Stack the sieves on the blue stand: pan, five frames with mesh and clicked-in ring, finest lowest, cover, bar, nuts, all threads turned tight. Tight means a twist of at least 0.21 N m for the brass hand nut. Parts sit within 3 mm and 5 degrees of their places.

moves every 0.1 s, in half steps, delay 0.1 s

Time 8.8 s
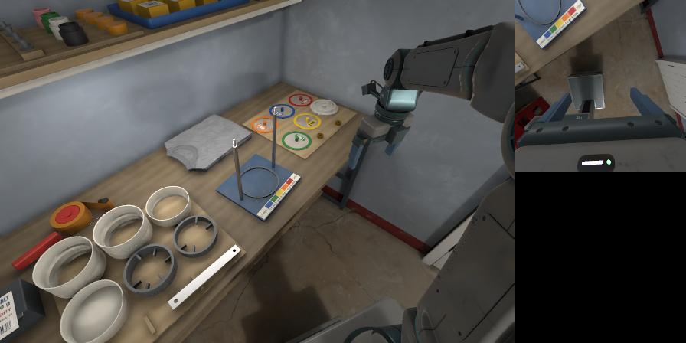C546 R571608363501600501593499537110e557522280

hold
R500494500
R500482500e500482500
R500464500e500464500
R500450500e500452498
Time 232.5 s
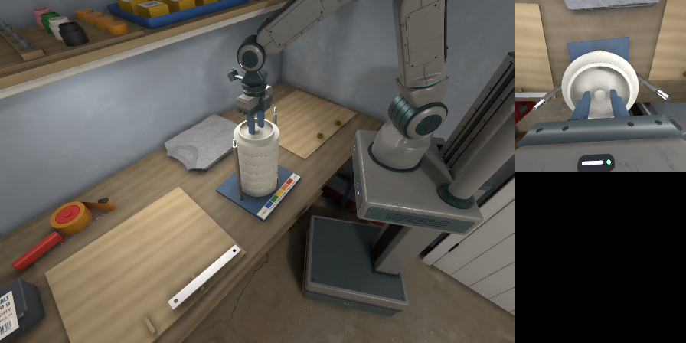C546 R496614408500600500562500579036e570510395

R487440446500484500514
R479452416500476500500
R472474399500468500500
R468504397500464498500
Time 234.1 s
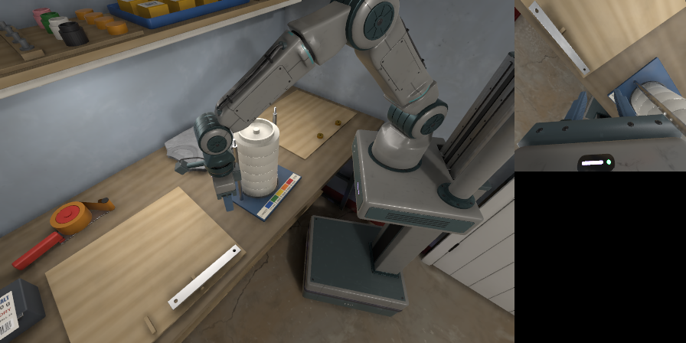C546 R474634349501600500471500596050e547530376

R471574431500460502500
R469578433500460500500
R469582433498462500500
R471580435498466500500
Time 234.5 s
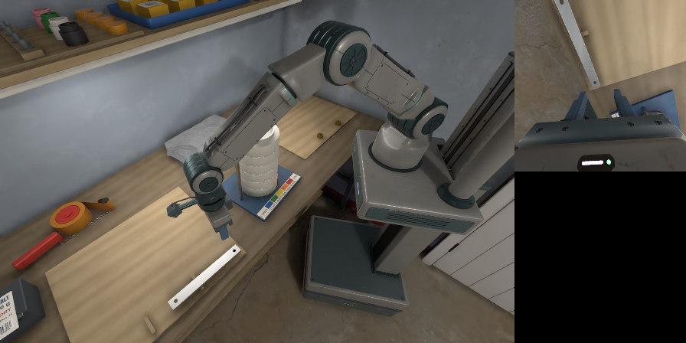C546 R468650336500600500446500584050e537543370

R474576442500472502500
R478568455500478502500
R483560463500484502500
R489544478
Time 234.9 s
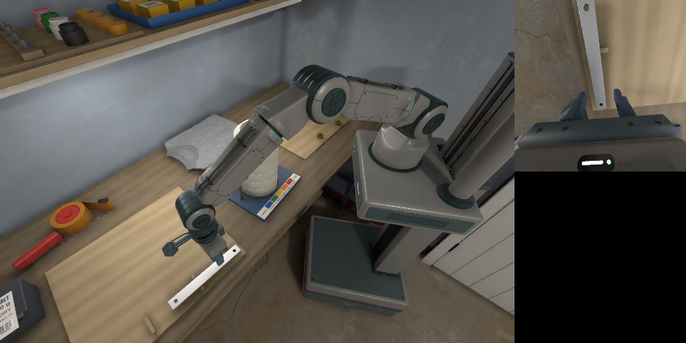C546 R463665325500600500431500572050e530560363

R495530489
R499514496
hold
hold
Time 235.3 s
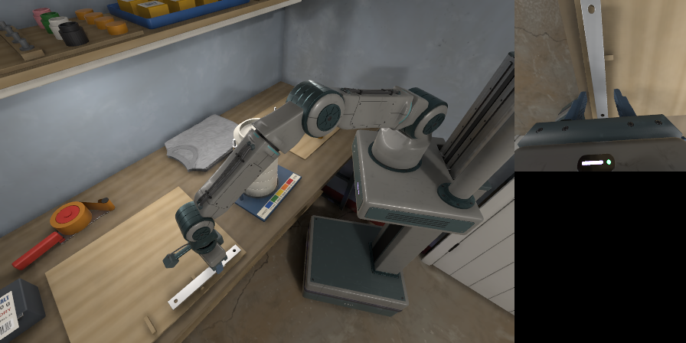C546 R462670322500600500430500571050e528567360

hold
R498500500495500503500
R496504497491500507500
R499512496491500509500
R498522498493500507500
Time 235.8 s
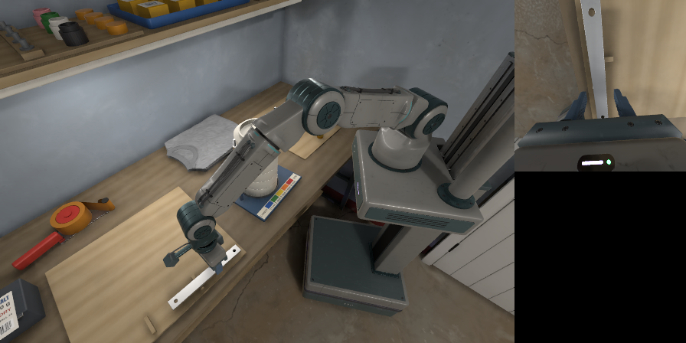C546 R462671322498600497430500571050e528566361

R498526498
R498524500
R500520500
R500518500
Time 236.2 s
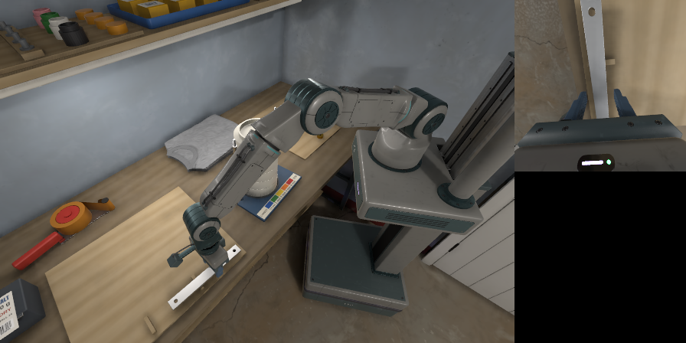C546 R461675321495600494430500571050e527567362

R500512502
R500508502
hold
R500500500500500500460
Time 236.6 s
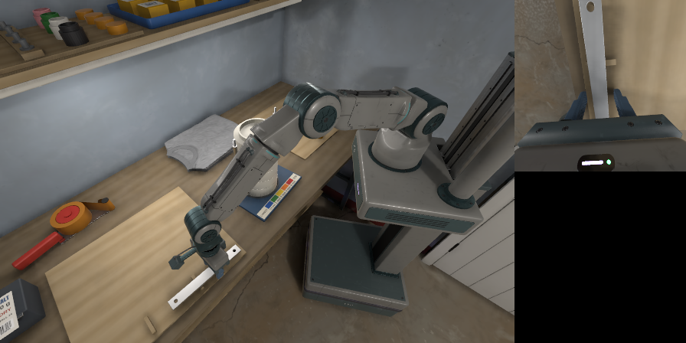C546 R461678321494600494430500571050e527569362

R500500500500500500460
R500500500500500500471
hold
hold
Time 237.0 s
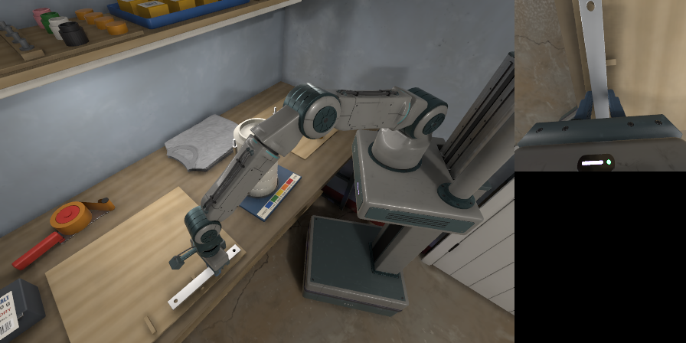C546 R461678321494600494430500571027e527569362

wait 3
R502480500
R503458505
R510434518500500500500
R517422537
R525412552
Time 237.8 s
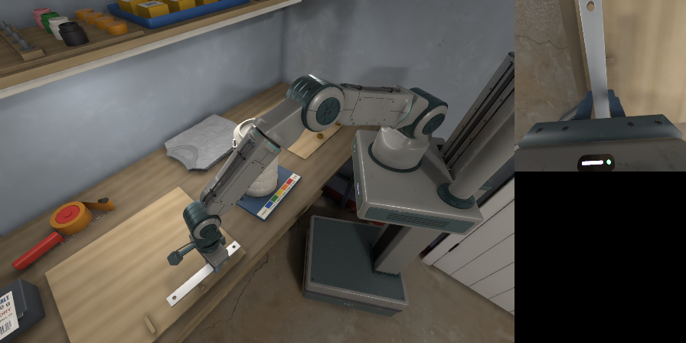C546 R462671323495600495430500571027e528563363

R530408561502500498500
R533408565
R533410565
R533410567500498498500
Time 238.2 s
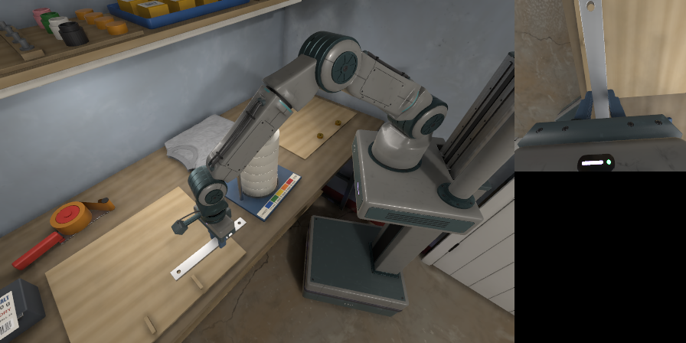C546 R468654334495600495430500571027e535545371

R533410567501496496500
R533410567503496496500
R533410567503496496500
R535410567505496497500
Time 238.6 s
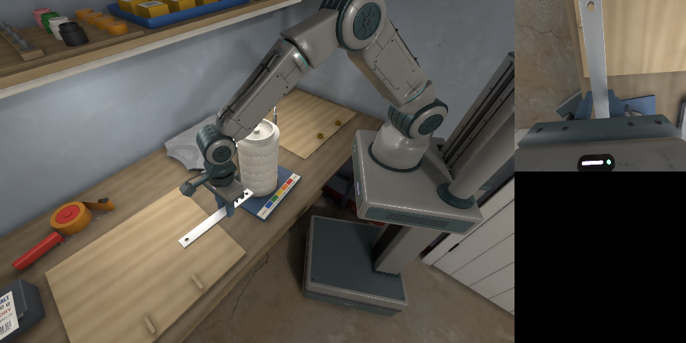C546 R474636348496600496428500570027e544530381

R535412569505494495500
R535414569
R534416573503494496500
R535420580502494498500
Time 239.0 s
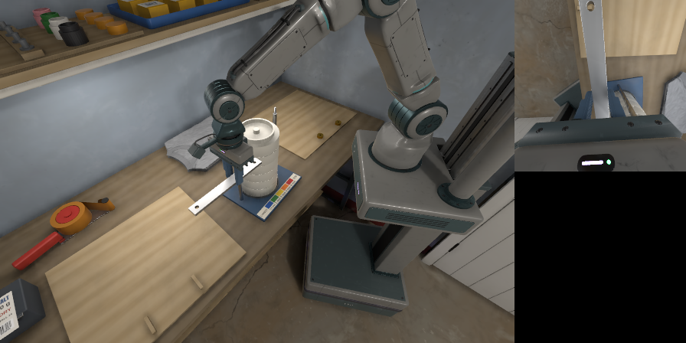C546 R481618361499600498426500567027e556519389

R535426584502494498500
R534436588
R533444594500496498500
R535458600500496498500
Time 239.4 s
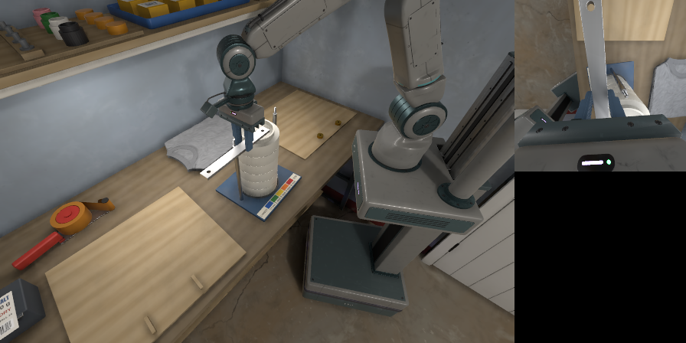C546 R488603378499600500424500565027e569511396

R534470604500496500500
R532488601500496500500
R529502597
R523516582
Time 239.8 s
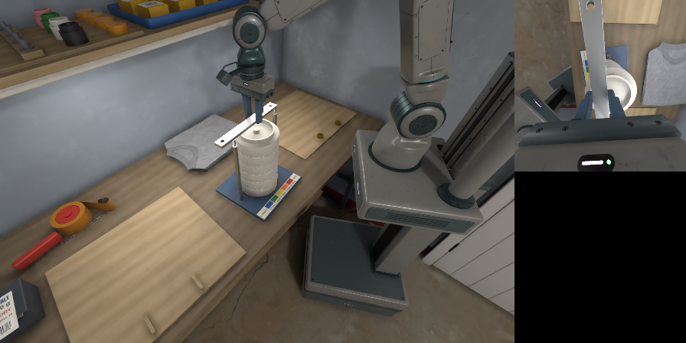C546 R496597398500600500422500562027e578507401

R519526565
R513530540
R505528521
R501516506
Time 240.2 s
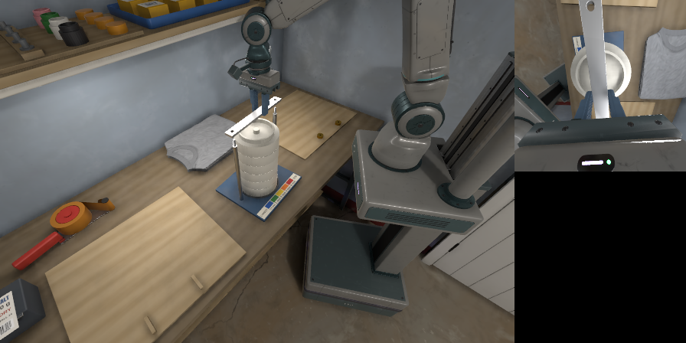C546 R500602412500600500422500562027e579507404

hold
hold
hold
hold
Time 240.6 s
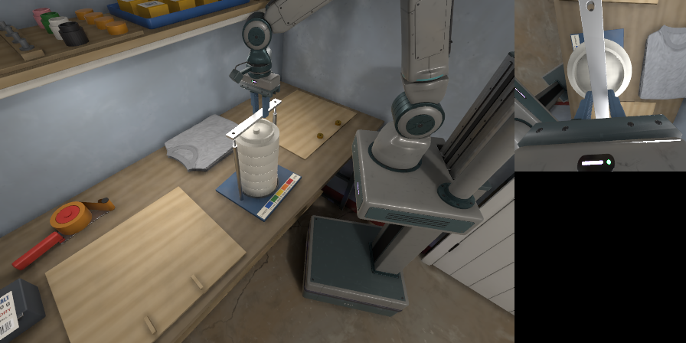C546 R500604413500600500422500562027e579507404

R500500498500500502500
R500504498
R498508498500500502500
R498512500
R500512500
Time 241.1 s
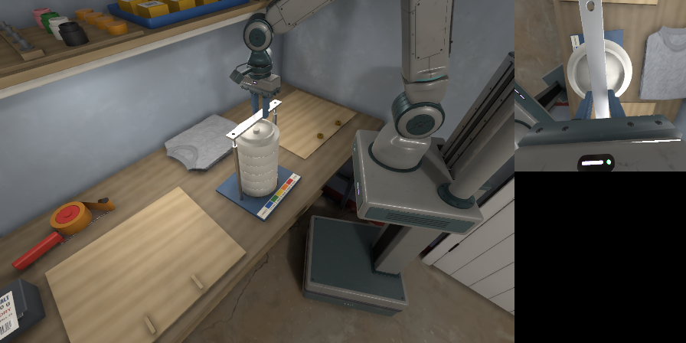C546 R500605413499600500422499562027e579507404

R502512500
R502512500
R500512500
R500510500
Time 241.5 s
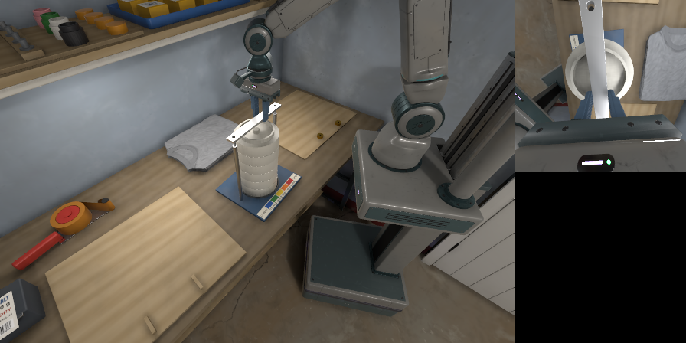C546 R500607413499600500422499562027e578507405

R500510500
R500510500
R500512500
R500512500
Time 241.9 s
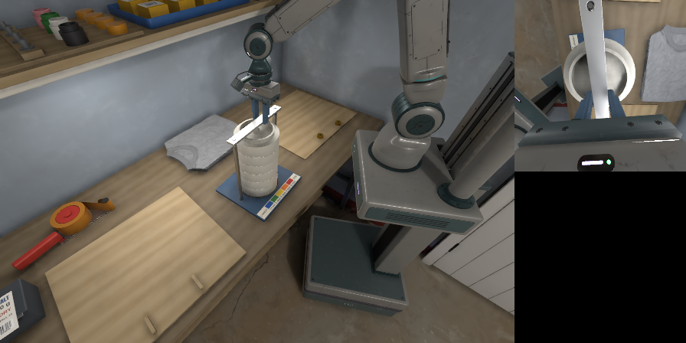C546 R500610413499600500422499562027e577508405

R500512500
R500510500
R500510500
R502510500
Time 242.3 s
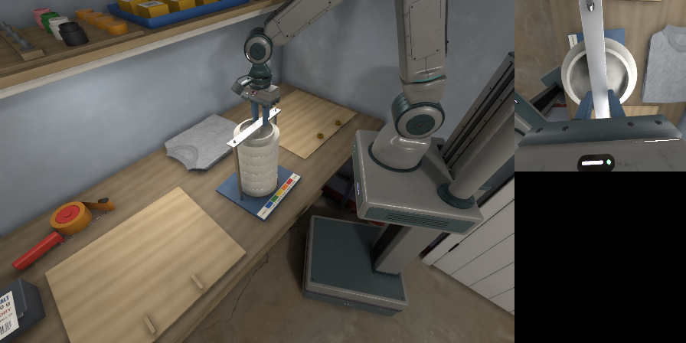C546 R500612413499600500422499562027e575508405

hold
R500500500500500500500
hold
hold
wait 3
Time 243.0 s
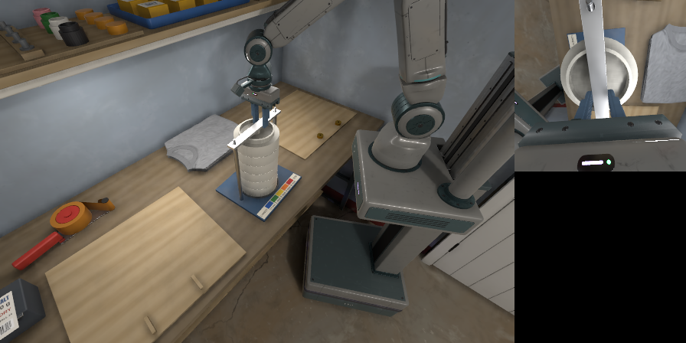C546 R500613413499600500422499562027e575509405

R500500500500500500515
hold
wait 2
R500498500
R502480502
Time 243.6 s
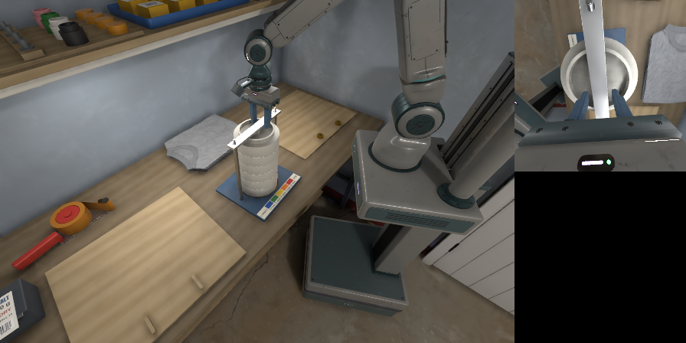C546 R500613413499600500422499562042e575509405

R505460507
R521446525
R538444546500500500508
R557458569
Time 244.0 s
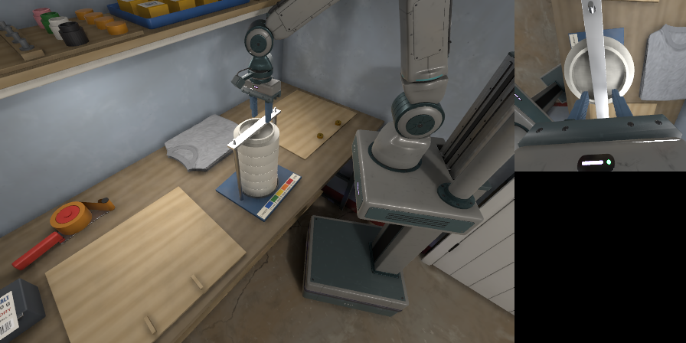C546 R501606414499600500421499562042e579507405

R572478581
R579508584
R580532580
R577552573
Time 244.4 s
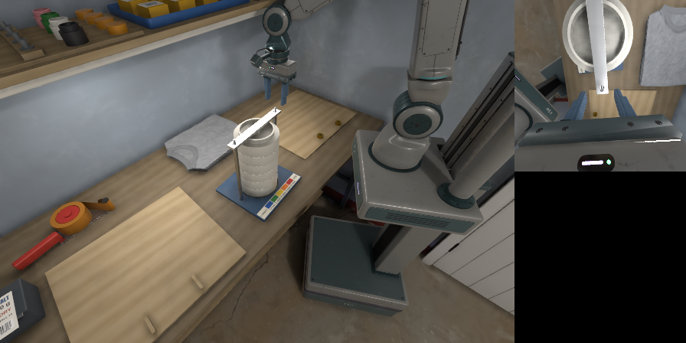C546 R514601430499600500422499562050e590504405

R571564569
R570572564
R568578562
R566580560500498500500
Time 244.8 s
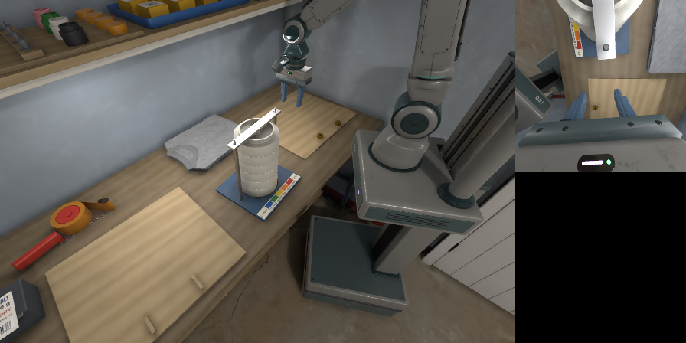C546 R530614444499600500422499562050e592504408

R567582558
R567580558
R569580558
R567580558
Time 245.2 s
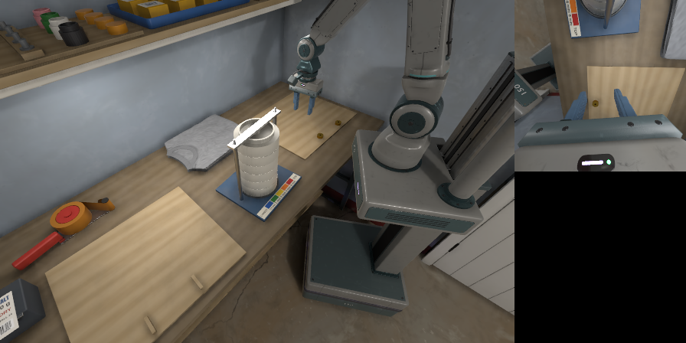C546 R543630456499600500421500561050e587506416

R569580556
R567582554
R567582552500502500500
R562582549
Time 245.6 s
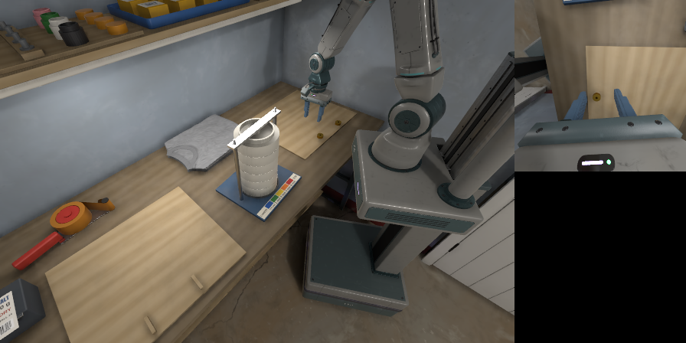C546 R557647467500600500421500561050e583512431

R556578546
R545572537
R535564527
R522552517
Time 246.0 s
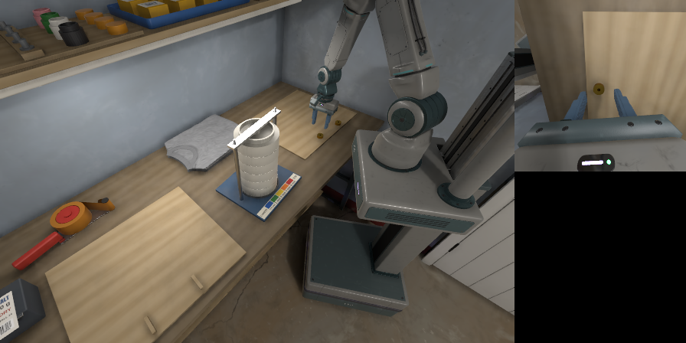C546 R569663476500600499421500562050e583522449

R511538510
R503520505
hold
hold
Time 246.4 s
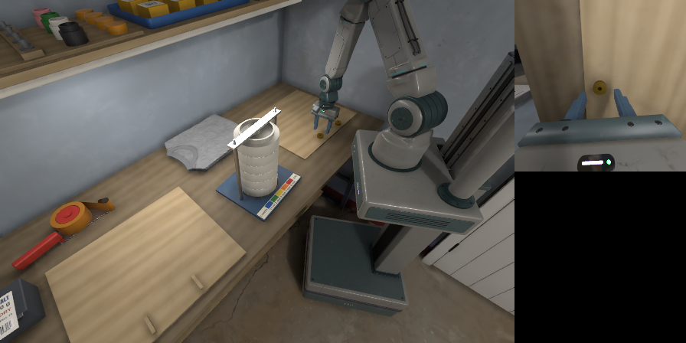C546 R572671479500600500421500562050e582528457

R501512496
R499524494
R497530495
R498526498
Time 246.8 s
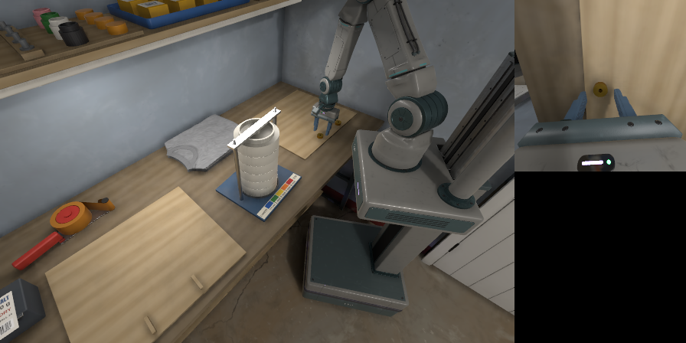C546 R572674478500600500421500562050e581530458

R500522500
R500518500
R500512500
R500506500
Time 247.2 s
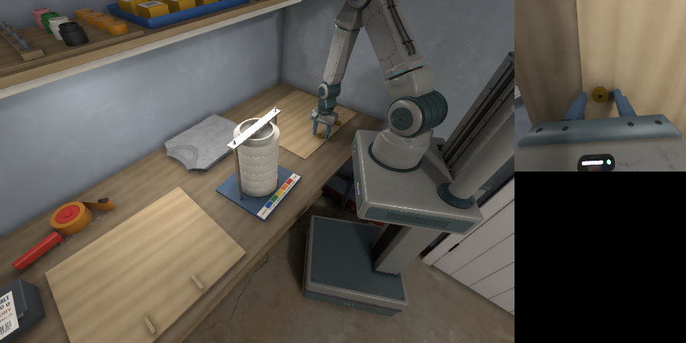C546 R572679478500600500421500562050e580534461

R500502500
hold
R500500500500500500460
R500500500500500500460
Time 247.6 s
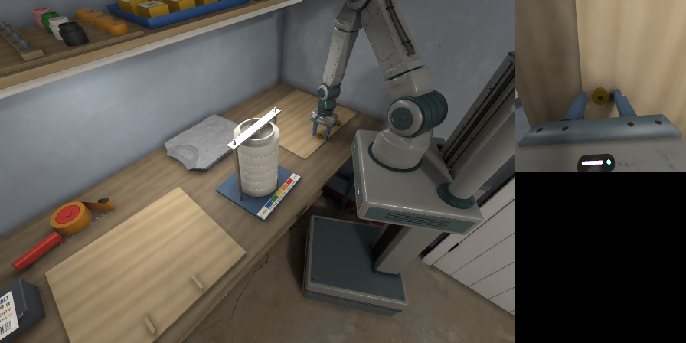C546 R572679478500600500421500562050e579534462

R500500500500500500460
R500500500500500500490
R500500500500500500490
R500500500500500500490
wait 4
R497482495
R493460489
R484440473
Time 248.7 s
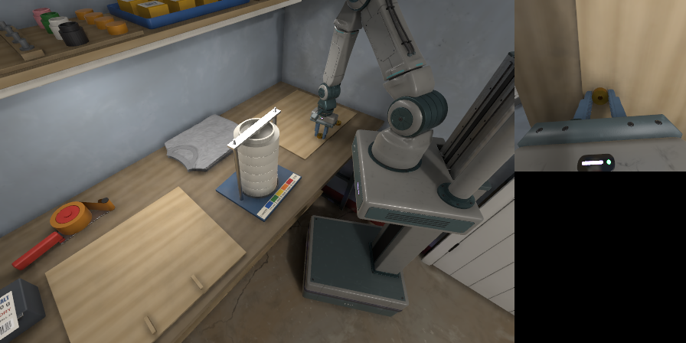C546 R571679478500600500421500562029e579534461

R474430458
R463422446
R458418438
R457418433
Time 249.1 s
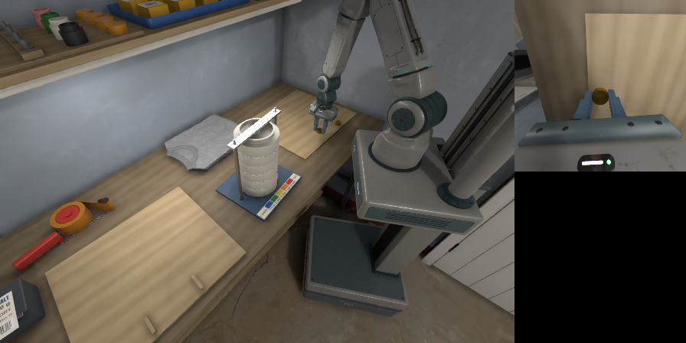C546 R566665470500600500421500562029e580522448

R455420431e507446392
R455422433
R453422431
R457418433
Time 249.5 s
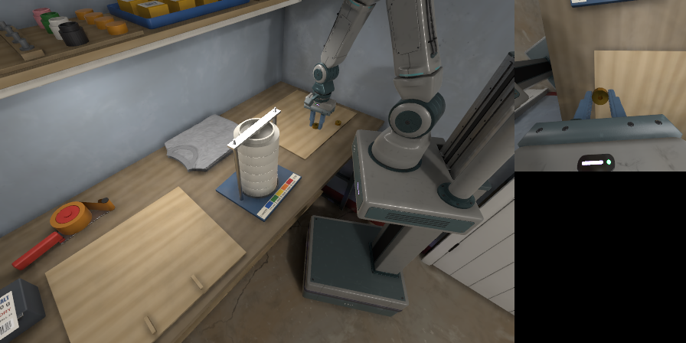C546 R557648457499600500421499562029e581511426

R461416434
R461416434
R457418433500498498500
R449422434500496498500
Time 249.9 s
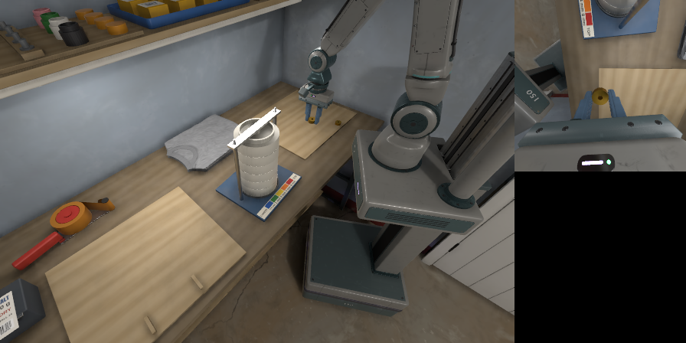C546 R549632443499600500421499562029e592504409

R443428433498494500500
R437434433498490500500
R430438434498486500500
R425446433500482500500
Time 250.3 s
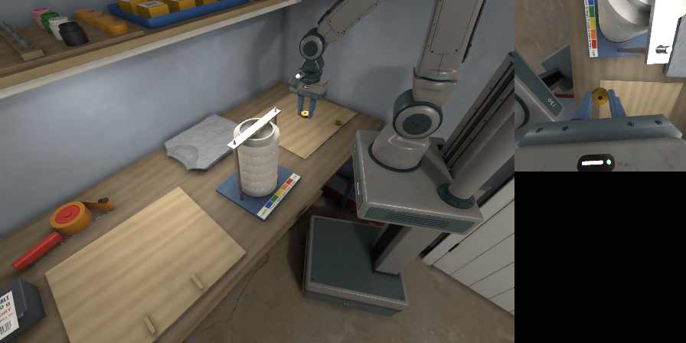C546 R537617429500600500419500558029e600502402

R420452434500480500500
R418458434500478500500
R414462436498478502500
R410466435498480502500
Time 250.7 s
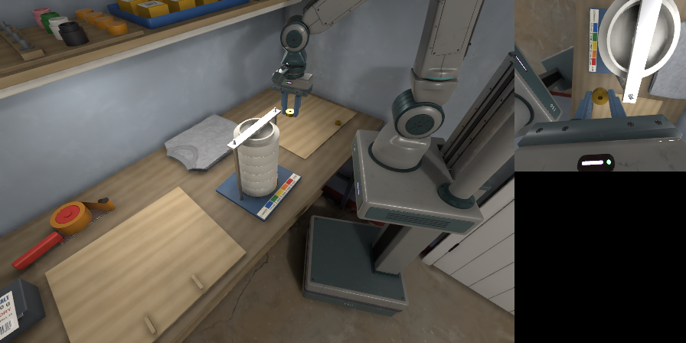C546 R522606416501600500412500547029e595502401

R410470435500480500500
R408474437500480500500
R408478437500482502500
R409484441500488502500
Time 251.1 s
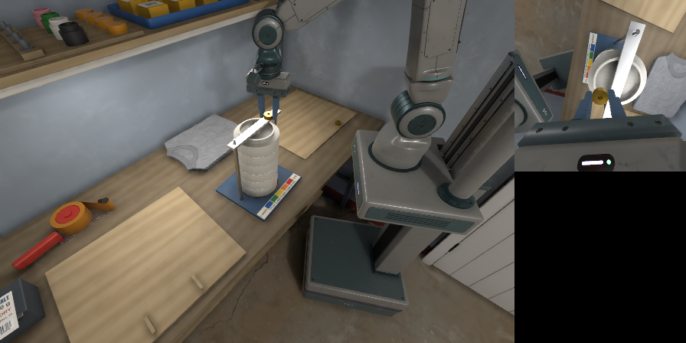C546 R503600403501600500406501534029e583505401

R415492444500492502500
R426500451500496500500
R439506459
R459514474
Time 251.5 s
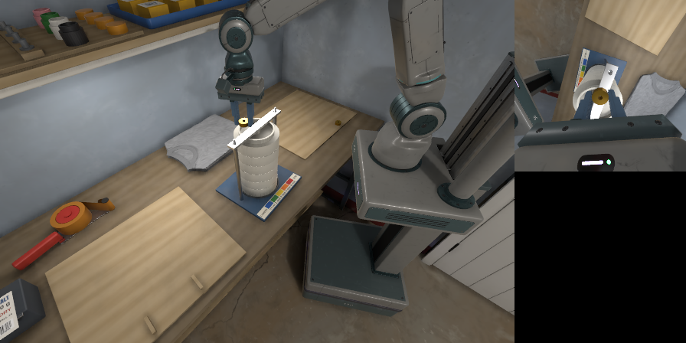C546 R486598391500600500404500528029e569511400

R476518485
R491512495
hold
hold
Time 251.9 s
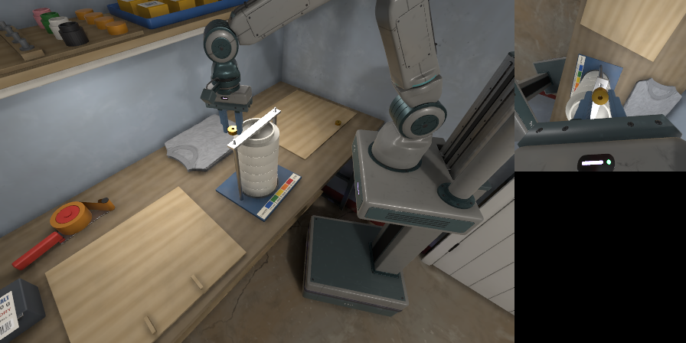C546 R480601387500600500404500528029e563514399

R500498500
hold
R500502500
R500508500
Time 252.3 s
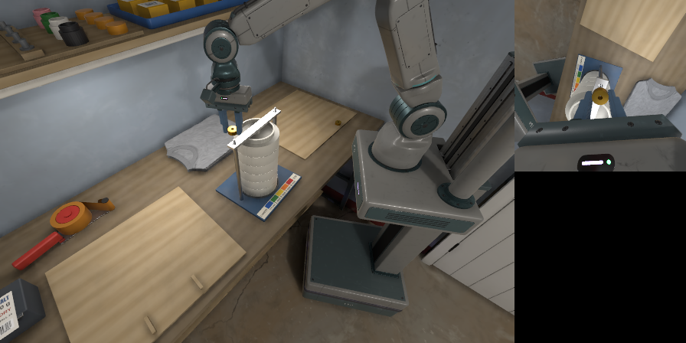C546 R480601387500600500404500528029e563514399

R500510500
R500512500
R500512500
R500512500
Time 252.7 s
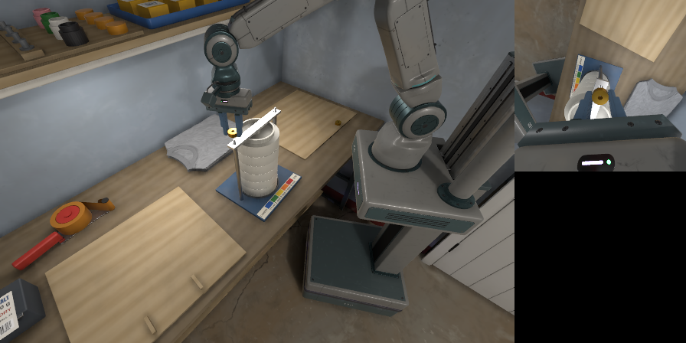C546 R480603387500600500404500528029e562515399

R500510500
R500512500
R500512500
R500512502
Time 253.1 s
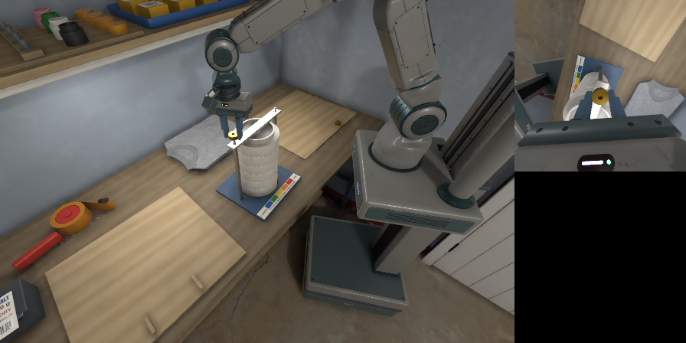C546 R480606387500600500404500528029e561515399

R500512502
R500512502
R500512502
R500510500
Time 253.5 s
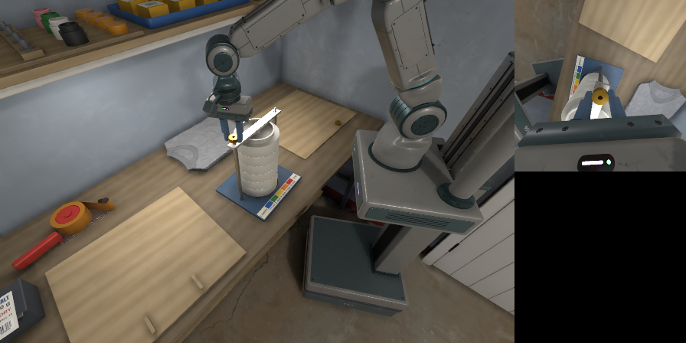C546 R480608387500600500404500528029e560516399

hold
R500500500500500500500
R500500502
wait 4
R500500502500506500500
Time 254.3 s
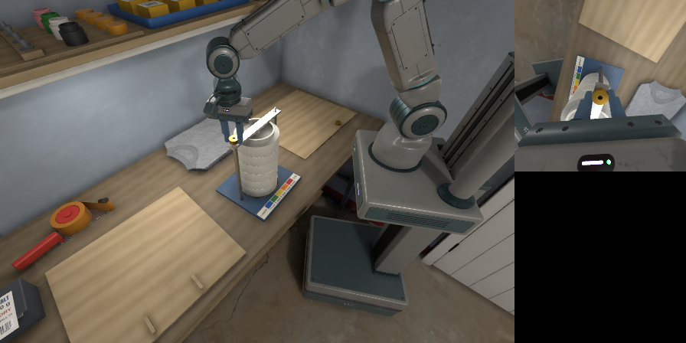C546 R480609387500600500404500528029e560516399

R500500502500544500500
R500500502502586500500
R500500502502610500500
R500500502502614500500
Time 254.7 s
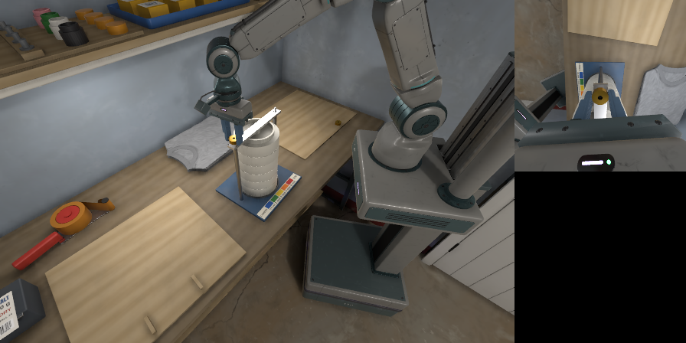C546 R480609387500600500421500562029e560516397

R500500502502614500500
R500500502502616498500
R500500502502616498500
R500500502502614500500
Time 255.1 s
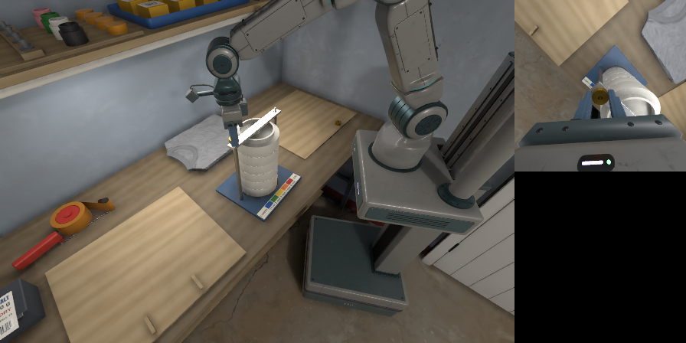C546 R480609387500600500490500599029e561516393

R498500502502614500500
R498500502502616498500
R498500502502616498500
R500500502502614500500
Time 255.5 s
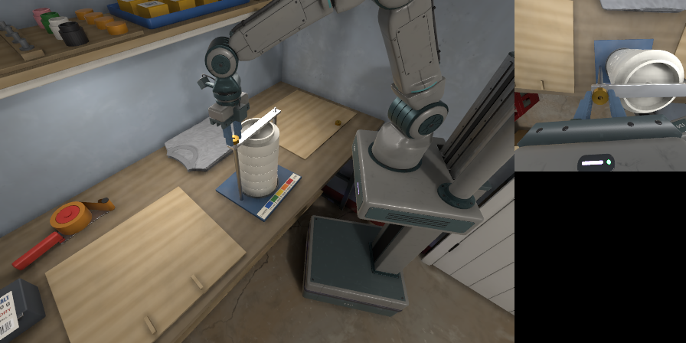C546 R480609387500600499565500576029e561516388

R500500502502614500500
R500502502502616498500
R498502502502616498500
R498502502502614498500
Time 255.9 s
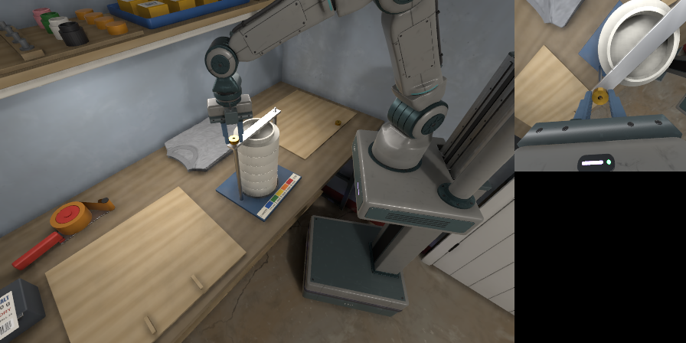C546 R480609387500600500600500506029e561516384

R498502502502614498500
R498502502502616498500e499510465
R498502502500616498500
R498502502500608500500
